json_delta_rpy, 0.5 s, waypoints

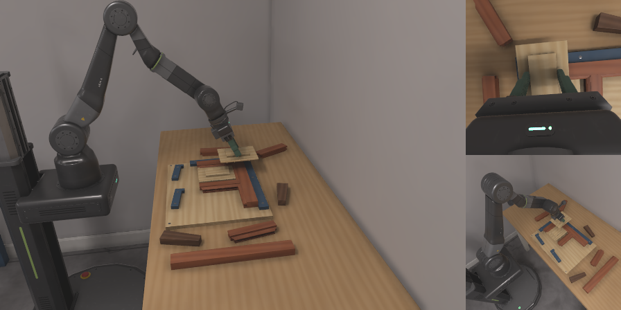R 633 -28 91, 43 0 -90, 0 -100 0, 57. Base. Camera 465 -1267 655, 11 90 -43, 99 -14 -3

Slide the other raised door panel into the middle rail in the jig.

{"arm": {"position": {"x": -68.4, "y": -156.4, "z": 0.3}, "rotation": {"roll": -0.2, "pitch": 0.1, "yaw": -0.1}, "grip": 0.38}, "base": {"forward": 0.0, "left": 0.1, "turn_left": 0.0}}
